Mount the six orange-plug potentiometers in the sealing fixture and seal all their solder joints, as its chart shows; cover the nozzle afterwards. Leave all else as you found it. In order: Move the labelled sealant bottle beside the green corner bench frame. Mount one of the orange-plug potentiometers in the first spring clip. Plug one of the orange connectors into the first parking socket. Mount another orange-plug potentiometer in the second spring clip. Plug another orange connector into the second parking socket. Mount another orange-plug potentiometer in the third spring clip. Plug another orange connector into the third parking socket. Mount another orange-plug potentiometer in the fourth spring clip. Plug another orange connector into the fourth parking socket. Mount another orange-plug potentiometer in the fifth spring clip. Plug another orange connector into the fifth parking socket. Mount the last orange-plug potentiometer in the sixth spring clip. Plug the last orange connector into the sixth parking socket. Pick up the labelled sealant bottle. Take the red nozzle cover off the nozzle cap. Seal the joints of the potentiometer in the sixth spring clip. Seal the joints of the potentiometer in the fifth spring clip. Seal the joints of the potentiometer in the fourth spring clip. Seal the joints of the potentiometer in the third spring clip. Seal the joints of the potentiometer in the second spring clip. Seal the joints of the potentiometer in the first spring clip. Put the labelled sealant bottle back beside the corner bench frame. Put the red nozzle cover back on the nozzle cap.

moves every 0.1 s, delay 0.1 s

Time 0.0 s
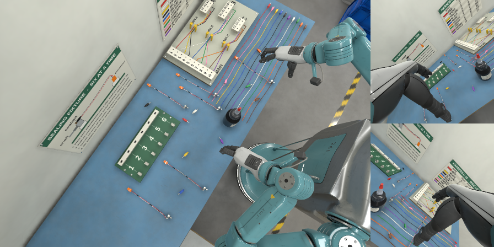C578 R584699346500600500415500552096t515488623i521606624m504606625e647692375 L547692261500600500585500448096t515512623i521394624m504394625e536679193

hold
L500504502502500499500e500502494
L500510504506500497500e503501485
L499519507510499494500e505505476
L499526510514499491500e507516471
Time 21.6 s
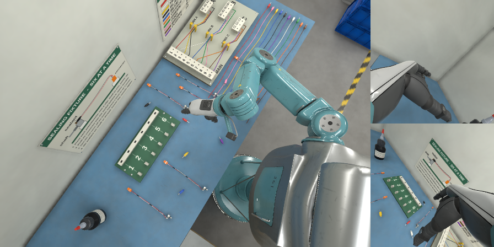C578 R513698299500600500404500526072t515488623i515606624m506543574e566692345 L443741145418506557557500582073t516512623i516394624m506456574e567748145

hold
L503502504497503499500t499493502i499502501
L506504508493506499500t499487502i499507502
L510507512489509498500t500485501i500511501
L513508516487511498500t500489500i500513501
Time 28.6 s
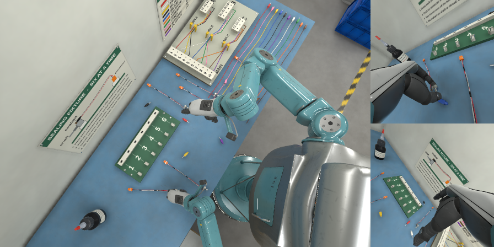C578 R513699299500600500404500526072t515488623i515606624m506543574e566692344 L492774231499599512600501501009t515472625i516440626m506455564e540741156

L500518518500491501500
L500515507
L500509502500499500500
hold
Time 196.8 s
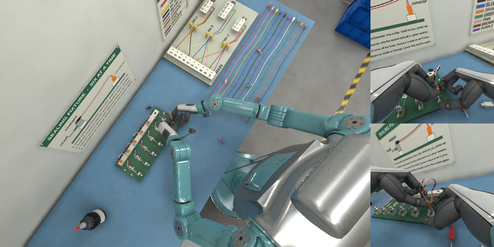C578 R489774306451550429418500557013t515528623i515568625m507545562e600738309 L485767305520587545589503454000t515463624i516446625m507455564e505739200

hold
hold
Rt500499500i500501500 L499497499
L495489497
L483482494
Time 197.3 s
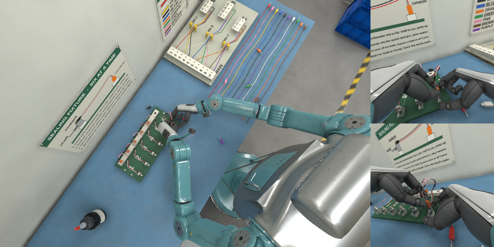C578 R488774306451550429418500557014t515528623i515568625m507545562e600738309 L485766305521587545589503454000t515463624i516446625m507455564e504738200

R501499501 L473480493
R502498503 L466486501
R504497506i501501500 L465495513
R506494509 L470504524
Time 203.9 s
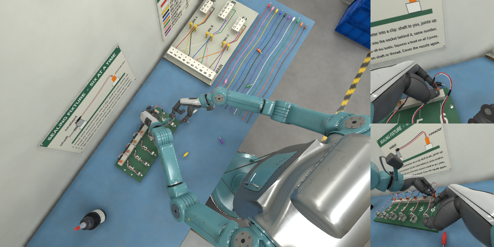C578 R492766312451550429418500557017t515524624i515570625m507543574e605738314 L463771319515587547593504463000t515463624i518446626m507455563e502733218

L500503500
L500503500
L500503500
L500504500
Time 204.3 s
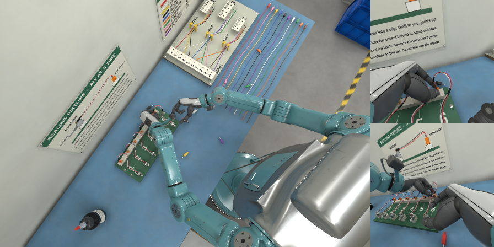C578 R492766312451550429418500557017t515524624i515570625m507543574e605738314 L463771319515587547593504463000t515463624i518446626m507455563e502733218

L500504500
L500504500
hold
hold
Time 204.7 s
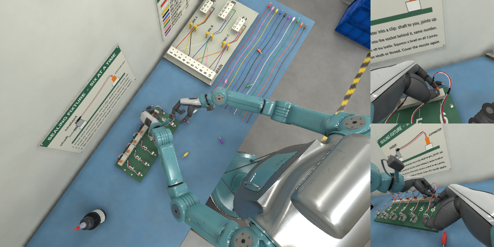C578 R492766312451550429418500557017t515524624i515570625m507543574e605738314 L463771319515587547593504463000t515463624i518446625m507455563e502733218

L500505500
hold
L500506500
L501507501
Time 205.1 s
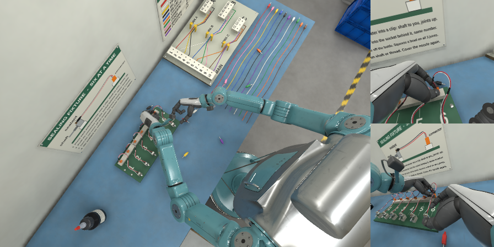C578 R492766311451550429418500557017t515524624i515570625m507543574e605738314 L463772319515587547593505463000t515463624i518446625m507455563e502733217

L501508501
hold
L500506500
hold
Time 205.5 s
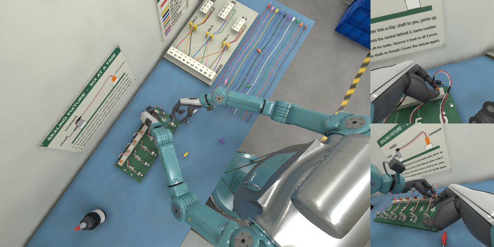C578 R492766312451550429418500557017t515524624i515570625m507543574e605738314 L463773319515587547593504463000t515463624i518446625m507455563e502734218

hold
hold
L500501500t501488496i501512495m500500501
L500500500t501497499i500502498m500501505
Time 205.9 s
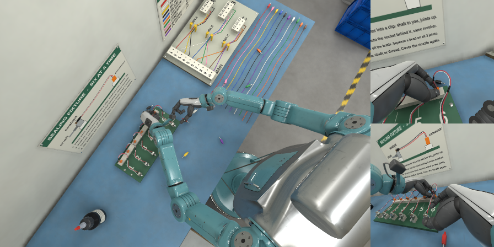C578 R492766312451550429418500557017t515524624i515570625m507543574e605738314 L463773319515587547593504463000t515463624i518446625m507455563e502734218

L500497499t500507501i498492500m500499507
L499493497t501510501i498488500m500501509
R500499500 L498484494t501511500i498488500
R501498501 L497476491t500506500i499494500
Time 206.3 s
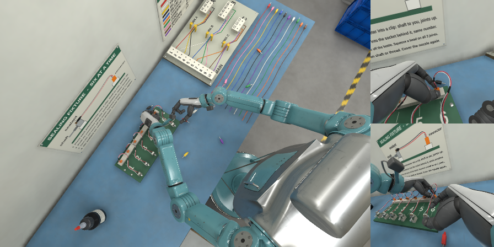C578 R492766312451550429418500557017t515524624i515570625m507543574e605738314 L462771318515587547593504463009t515470624i516437625m507456572e501733216

R502497503 L495463488t500502500m500500502
R502497503 L494455484501499500500
R502497503 L491458473504495501500t500499500
R503496503 L487469461507492501500
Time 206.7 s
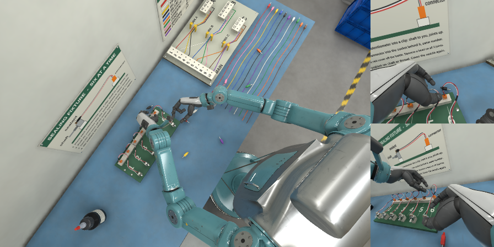C578 R492765313451550429418500557017t515524624i515570625m507543574e606738314 L460755312513586549593505465015t515474624i515433625m507456574e497731209

R503496503 L484483452510490501500e499505451
R502496503 L483492448511488501500e505506446
R502497503 L483496447512487502500
R502496504 L482497447513487502500
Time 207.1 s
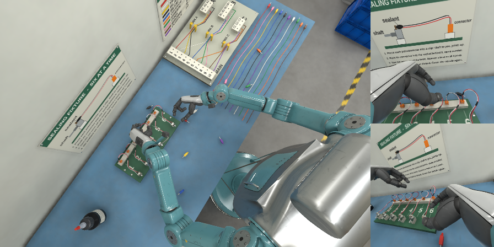C578 R493763314451550429418500557017t515524624i515570625m507543574e607738316 L454748292503579562598511481014t515473624i515433625m507456574e500734188

R502496504 L482498447513488502500
R502496503 L482499447512488502500
R503497503 L483501447512487502500
R503497503 L483502447512487502500
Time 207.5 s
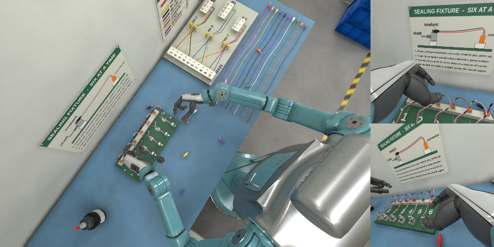C578 R494762315451550429418500557017t515524624i515570625m507543574e608738317 L446746270488566574599516501014t515473624i515433625m507456574e510736169

R502496503 L483503448512487502500e534505472
R502496503 L482502448512487502500e534505479
R502496504 L482503448512487502500e535507485
R502497504 L483503448512486503500e535508491
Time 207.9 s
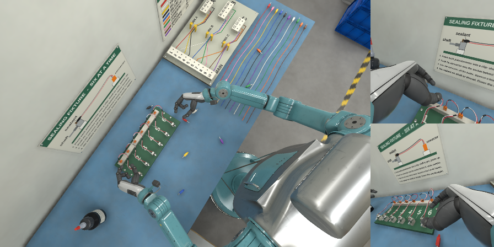C578 R495760317451550429418500557017t515524624i515570625m507543574e609737318 L438746248472552581596517522014t515473624i515433625m507456574e524738160

R502497504 L483503448512486502500e532509496
R503496504 L483503448512487502500e529508500
R503496503 L483503448513487502500e525508504
R502496503 L483504449513487502500e521508507
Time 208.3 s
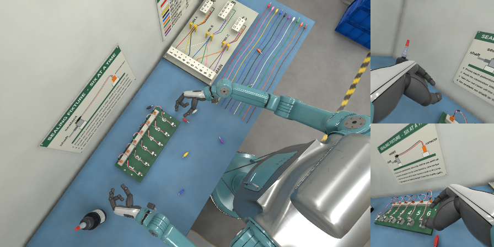C578 R496759319451550429418500557017t515524624i515570625m507543574e610737319 L431747226455536582589514543014t515473624i515433625m507456574e536740158

R502498503 L483510450512487502500e516509511
R503498504 L483516451512487502500e512510514
R503497504 L484522453511487502500
R503497504 L484525456511488502500
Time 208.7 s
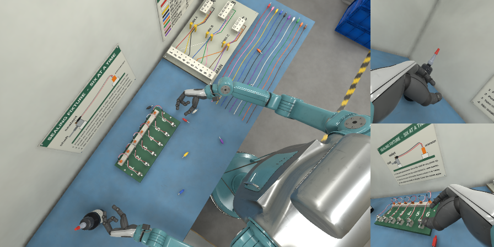C578 R498758320451550429418500557017t515524624i515570625m507543574e611737320 L424751205440520577580508560014t515473624i515433625m507456574e541744163

R502497504 L486525460510489502500
R502498503 L488522466508491502500
R501498502 L492516476506493501500
R501499501 L495510485504496500500
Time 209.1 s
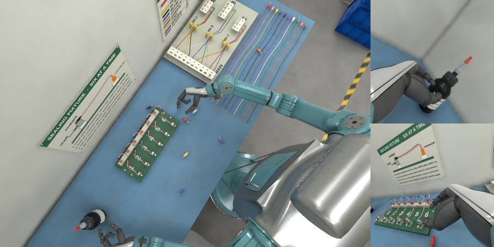C578 R498757321451550429418500557017t515524624i515570625m507543574e611737321 L418760189429508570570501571014t515473624i515433625m507456574e539746169

hold
L499501498500499500500
hold
hold
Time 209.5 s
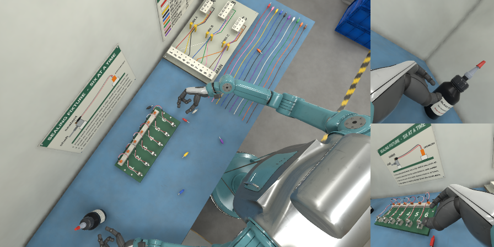C578 R499756321451550429418500557017t515524624i515570625m507543574e611737321 L417762186427506568568500573014t515473624i515433625m507456574e539746169

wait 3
Lt500501501i500499501
Lt499509502i500489502m499500511
Lt499523502i502476502m498486535
Lt500532499i504472499m497463546
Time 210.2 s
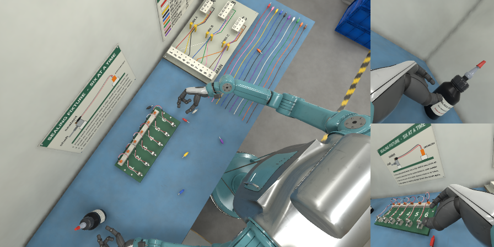C578 R499756321451550429418500557017t515524624i515570625m507543574e611737321 L417762186427506568568500573031t514483626i516420628m506455590e539746169

Lt501529497i503476497m498443536
Li504485496m500458515
Lm501476501
Lm500488499
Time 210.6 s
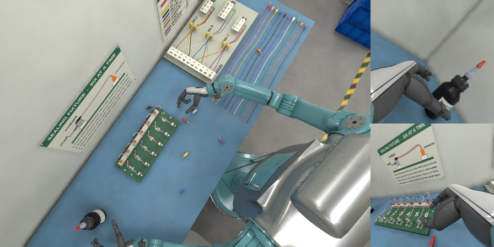C578 R499756321451550429418500557017t515524624i515570625m507543574e611737321 L417762186427506568568500573096t515511623i520398625m504401626e539746169

hold
Lm500496500
Rt500496501i500506502m499500505
Rt500485502i502515502m499502520
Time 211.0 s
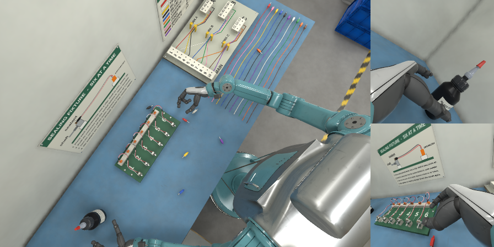C578 R499756321451550429418500557019t515523625i515571626m506543575e611737321 L417762186427506568568500573096t515512623i521399626m504394625e539746169

Rt500473501i501527500m498523542
Rt500470498i504527498m497555544
Rt500479496i505519497m499553527
Rm500538507
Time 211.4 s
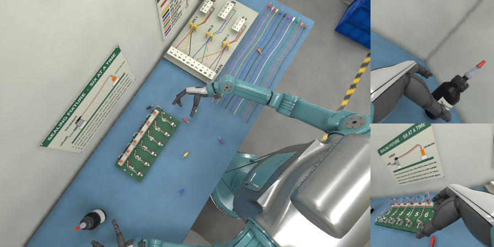C578 R499756321451550429418500557089t515492624i519602625m503589626e611737321 L417762186427506568568500573096t515512623i521399626m504393625e539746169

Rt500496499i502503499m501517500
hold
hold
hold
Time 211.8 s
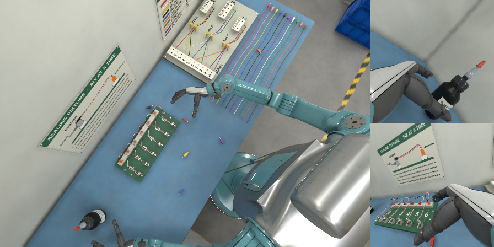C578 R499756321451550429418500557096t515488623i521605624m504606626e611737321 L417762186427506568568500573096t515512623i521399626m504393625e539746169

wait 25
L494503506
L487507513
L479511521
L475512525
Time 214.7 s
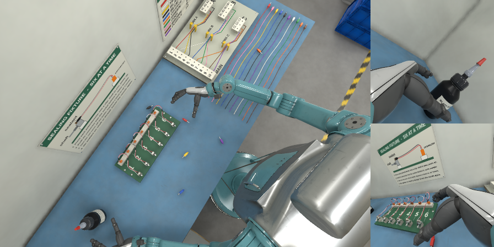C578 R499756321451550429418500557096t515488623i521605624m504606626e611737321 L414764189427506568568500573096t515512623i521399626m504393625e533747174

L476510524
L479507520
L483505517
L485503515
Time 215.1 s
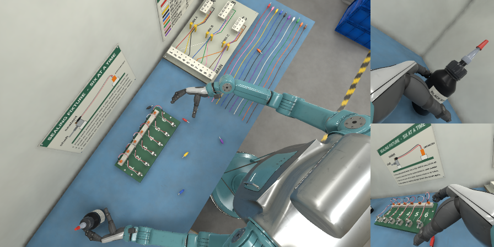C578 R499756321451550429418500557096t515488623i521605624m504606626e611737321 L404767199427506568568500573096t515512623i521399626m504393625e523747183

L489502511
L493501507i501495498
hold
Li500495498
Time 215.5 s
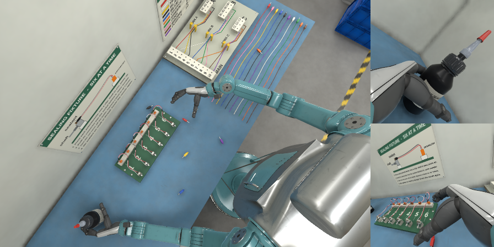C578 R499756321451550429418500557096t515488623i521605624m504606626e611737321 L400768202427506568568500573096t515512623i521397625m504393625e519746186

Li500495498
Li500494498
hold
Lt500493501i500499500m500503500
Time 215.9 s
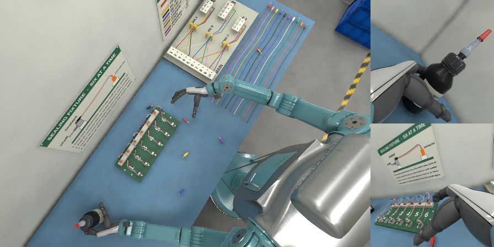C578 R499756321451550429418500557096t515488623i521605624m504606626e611737321 L400768203427506568568500573096t516512623i521393624m504393625e519746186

Lt500491501m500505500
Lt500492501m500505500
Lt499494500m500505500
Lt499495500i500501500m500505500
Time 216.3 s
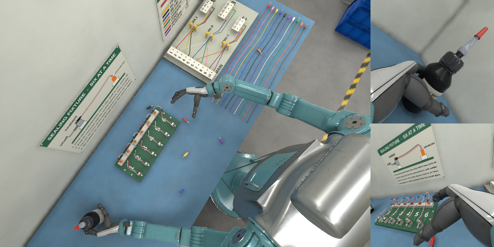C578 R499756321451550429418500557096t515488623i521605624m504606626e611737321 L400768203427506568568500573092t516503624i521393624m504399625e519746186

Lt500495500m500505500
Lt500494500m500505500
Lt500494500m500505500
Lt500492500m500505500
